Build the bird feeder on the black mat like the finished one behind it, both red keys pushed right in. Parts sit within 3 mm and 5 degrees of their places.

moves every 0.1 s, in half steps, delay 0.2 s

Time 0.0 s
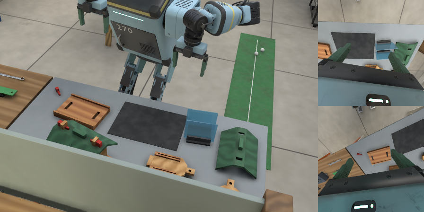C541 R442677572500600500588500453110e392638627 L542696533499600499589500454110e603653579

hold
R502492501e492522483 L500492500e498486506
R501476503e487546461 L502478501e497462512
R499468502499500502500e493550455 L500466500497500501500e497444517
R498472499e500542462 L500472500e496444514
R499492497501500498500e504540472 L500490500503500499500e494464506
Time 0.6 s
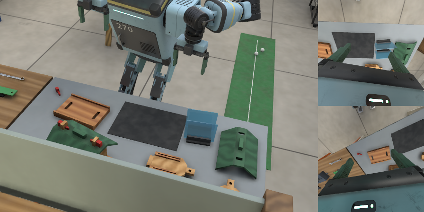C541 R443673572499600500589501453110e391643623 L542692533499600499589500454110e603649580

Re503526483 L501502498
hold
R500498500 L500498500
hold
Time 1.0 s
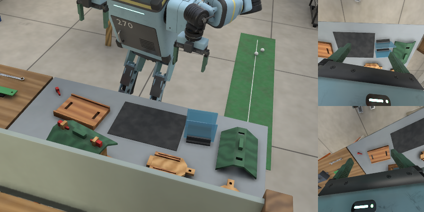C541 R442672572500600500589500453110e391651617 L542690533500600500589500454110e602641582

hold
B501502500
B502505499
B504510498
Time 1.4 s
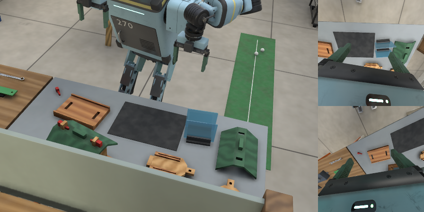C541 R442671572500600500589500453110e391651617 L542690533499600500589500454110e602642582

B505515498
B507519497
B509523497
B510527496
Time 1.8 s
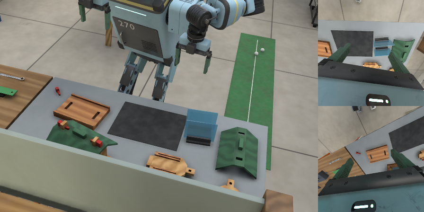C541 R445671568500600500588500453110e394651614 L545690529500600499589500454110e604642578

B511530496
B512532495
B513534495
B514536495
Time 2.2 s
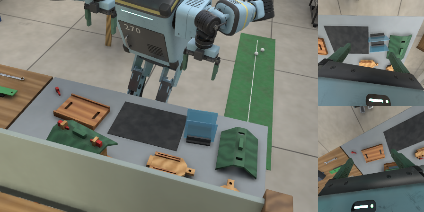C541 R453671559500600500588500452110e401651607 L552690518500600500588500452110e611642568

B514537494
B514537494
B514536495
B514535495
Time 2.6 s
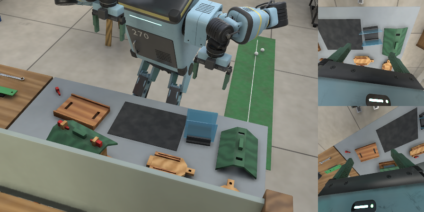C541 R463671547500600500587500450110e411651596 L561690504499600500587500451110e621642554

B513533495
B512531495
B510528496
B509525496
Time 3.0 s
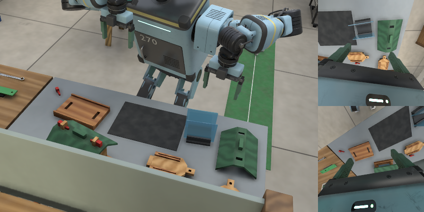C541 R471671535500600500586500449110e421651584 L569690491499600500586500450110e630642539

B508522497
B507517497
B505512498
B503508499
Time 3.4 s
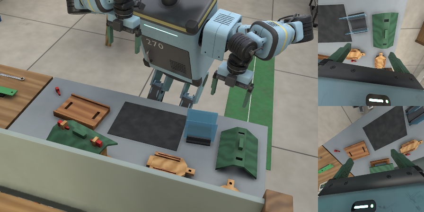C541 R478671527500600500586500448110e429651576 L575690482499600500586500449110e637642529

hold
hold
hold
hold
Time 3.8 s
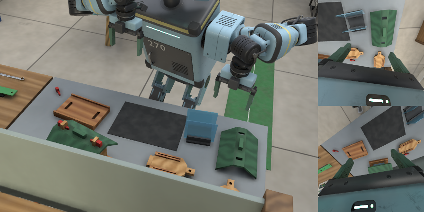C541 R479671525500600500585501448110e431651573 L577690479499600500586500448110e639642525

hold
hold
hold
hold
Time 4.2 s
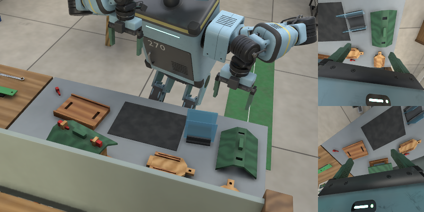C541 R479671525500600500585500448110e431651574 L576690480499600500586500448110e639642525

R490518505500510500460e485496512
R478538509500522500460e468498525
R462560516500536500460e452494543
R451578521500546500460e445492553
R445590524501554498464e440510554
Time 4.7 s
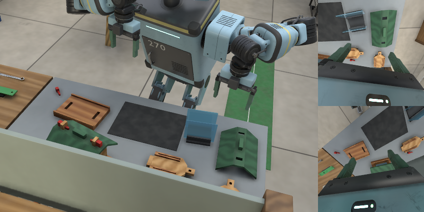C541 R477675526499600500581501441086e427650576 L576690480499600500586500448110e639642525

R442594525501556498500e441528548
R439600525500558500500e443542545
R439598525500558500500e448544545
R441598527500558500500e455546542
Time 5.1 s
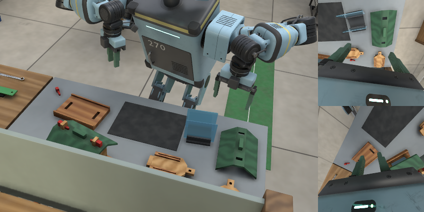C541 R467692530500600500557500418037e415653587 L576690480499600500586500448110e639642525

R442596525500558500500e458554544
R442598525500558500500
R442594525500556500500
R443588523498554499500
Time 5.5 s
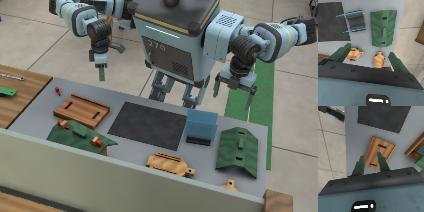C541 R454714536500600500516500401036e404663597 L576690480499600500586500448110e639642525

R449580520500548500500
R463562517500536500500
R476540511500524500500
R488520504500512500500
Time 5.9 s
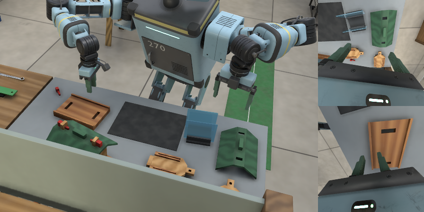C541 R440736542500600500470500404036e398674606 L576690480499600500586500448110e639642525

hold
R500500500
hold
R500502500
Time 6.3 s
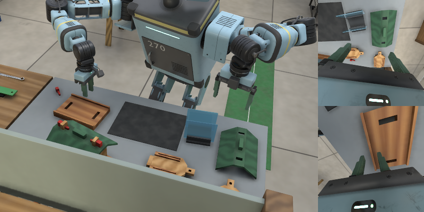C541 R437742543500600500460500408036e397677608 L576690480499600500586500448110e639642525

R504512498
R507526497
R507538497502500501500
R507542497
R506536499e505510492
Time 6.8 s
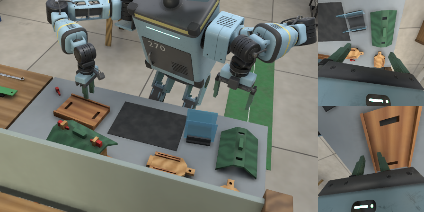C541 R437746543500600500460500408036e397678607 L576690480499600500586500448110e639642525

R501526498
R500516500
hold
hold
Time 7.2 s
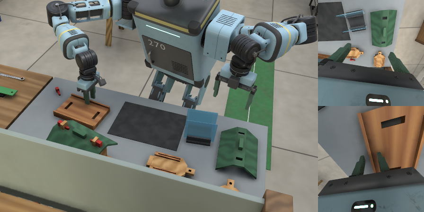C541 R438753543499600501460501408036e398681605 L576690480499600500586500448110e639641525

hold
R500498500500500500464
hold
hold
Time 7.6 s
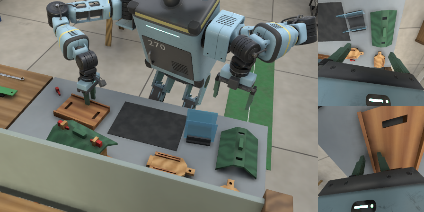C541 R438753543499600501460500408036e398681605 L576690480499600500586500448110e639641525

hold
hold
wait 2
R511490497
R524482496
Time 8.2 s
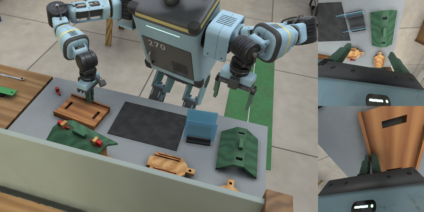C541 R438753543499600501460500408008e398681605 L576690480499600500586500448110e639641525

R546482491500498500500
R564488488500496500500
R582492486498494499500
R592496485498494499500
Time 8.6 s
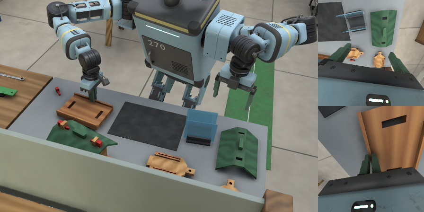C541 R443750542500600501460501408008e399680602 L576690480499600500586500448110e639641525

R595498484499494502500e544496431
R596498482499494502500e549496429
R598496484498496499500e553500434
R595496484498496499500e555502438
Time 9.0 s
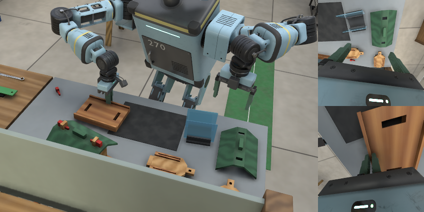C541 R463750539499600501464501407008e407680589 L576690480500600500586500448110e639641525

R595498484498494499500e562502440
R595498484500494500500e568504441
R596496482498496499500e569502447
R592500485498496499500
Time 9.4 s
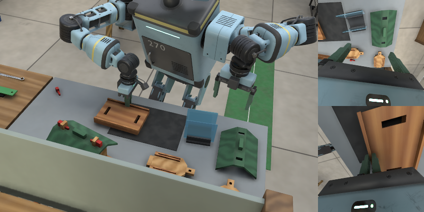C541 R484749535499600501468501405008e420681574 L576690480500600500586500448110e639642525

R580502486498494499500
R564506488
R543512492500498500500
R524516496
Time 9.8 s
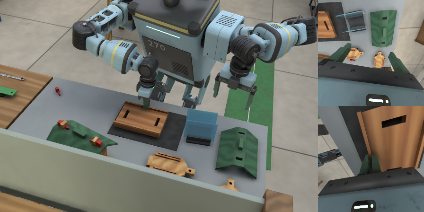C541 R504749532500600501471501404008e435682564 L576690480499600500586500448110e639642525

R510510499
hold
hold
hold
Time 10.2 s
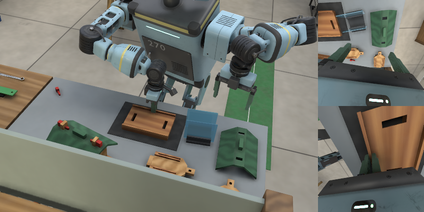C541 R510752530499600501472500404008e441684561 L576690480499600500586500448110e639642525

R500502500500500500532
hold
hold
hold
hold
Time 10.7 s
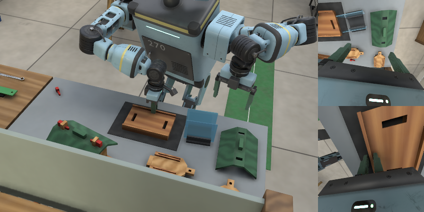C541 R510752530499600500472500404023e441684561 L576690480499600500586500448110e639642525

hold
R499488502
R496468502
R478454505500504500500
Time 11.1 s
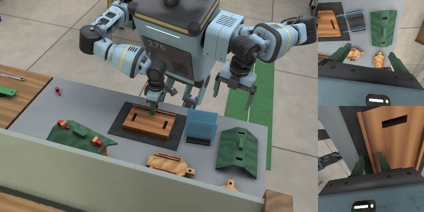C541 R510752530499600501472500404040e441684561 L576690480499600500586500448110e639642525

R449452513500508500500
R421454524500514500500
R401454530500518500500
R393456532500520500500e411468570
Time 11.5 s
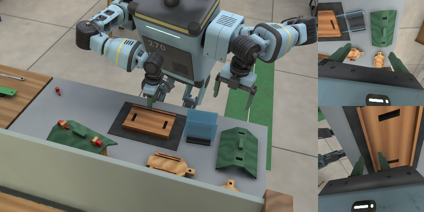C541 R505744532499600501469500405040e436679564 L576690480499600500586500448110e639642525

R390456532500520500500
R392456533502520501500
R390456532502520501500
R390456532500520500500
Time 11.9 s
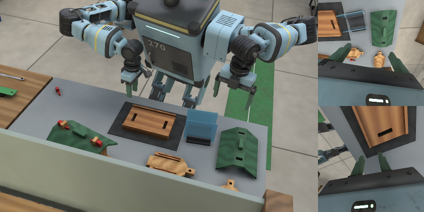C541 R485735538500600500458500409040e416673578 L576690480499600500586500448110e639642525

R390454532500520500500e444480597
R390456532502520501500e456480593
R393456532502522501500
R390454532500522500500
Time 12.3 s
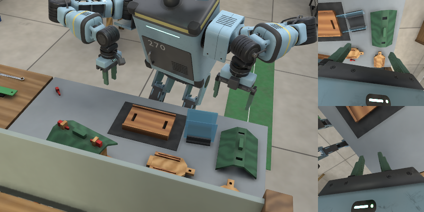C541 R458724546500600500442500418040e402669599 L576690480499600500586500448110e639642525

R390454532500520500500
R390456532502520501500
R390456532501520503500e487494570
R395456531499520502500e495494561
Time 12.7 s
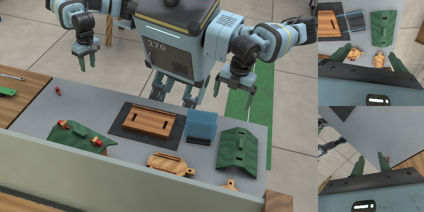C541 R434714553501600500430501428040e395668619 L576690480499600500586500448110e639642525

R401458530500518500500e497496550
R419468524500514500500e499496535
R441476515499510502500
R466486509501508503500
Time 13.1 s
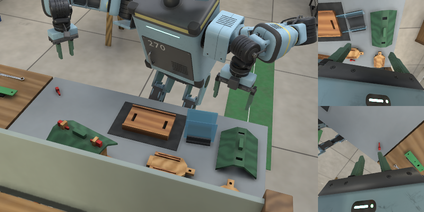C541 R411704560501600500420501440040e393667633 L576690480499600500586500448110e639642525

R486494503502504501500
hold
hold
hold
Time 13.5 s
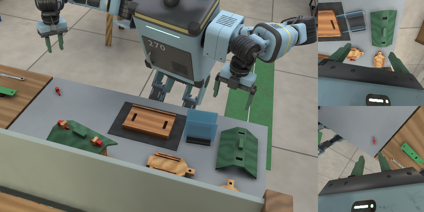C541 R402701563500600500417500444040e393666636 L576690480499600500586500448110e639642525

hold
L500500496497498501500
L502502489496498502500
L505502482492496505500
L508502472487492506500e510506506
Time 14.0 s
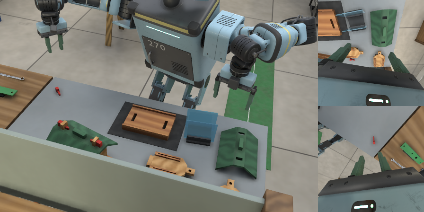C541 R402701563500600500417500444040e393666636 L576690479499600498586500449110e639642525

L508502465483490508500e512506510
L509500459482490510500e515512510
L512500451479490511500e518518509
L516498444474488512500e520520510
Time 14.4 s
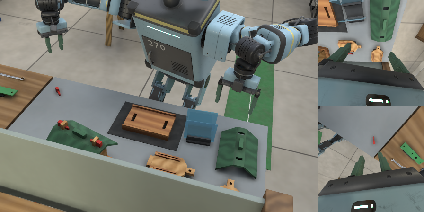C541 R402701563500600500417500444040e393666636 L578691472494599488589500454110e641643526

L518498438472486515500e522524509
L518494433469486516500e522526509
L519492429466488516500e522530509
L518488426465488518500e521534508
